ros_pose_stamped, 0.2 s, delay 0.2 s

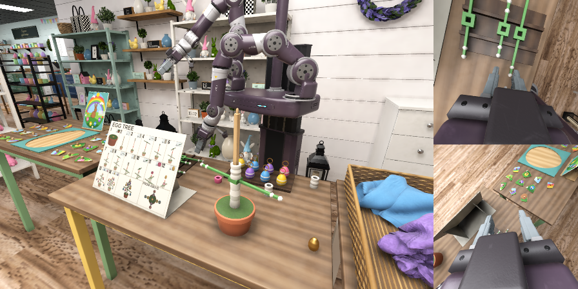R 354 -418 1224, 68 -31 -66, -41 -91 0, 56. L 325 -168 857, 17 -37 -91, -90 -43 0, 30. Base. Camera 934 618 1269, -63 -68 -36, -73 68 -1
right_pose: {position: {x: 0.3541, y: -0.4181, z: 1.2242}, orientation: {x: 0.892, y: -0.189, z: 0.401, w: 0.087}}
right_gripper: {position: 0.0561}
left_pose: {position: {x: 0.3245, y: -0.1682, z: 0.8574}, orientation: {x: 0.828, y: -0.521, z: 0.174, w: 0.111}}
left_gripper: {position: 0.0303}
base: {forward: 0.0000, left: 0.0000, turn_left: 0.000}

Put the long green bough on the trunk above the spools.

right_pose: {position: {x: 0.3542, y: -0.4180, z: 1.2241}, orientation: {x: 0.892, y: -0.188, z: 0.401, w: 0.087}}
left_pose: {position: {x: 0.3158, y: -0.2077, z: 0.8431}, orientation: {x: 0.816, y: -0.543, z: 0.164, w: 0.110}}
base: {forward: 0.0001, left: 0.0001, turn_left: 0.000}
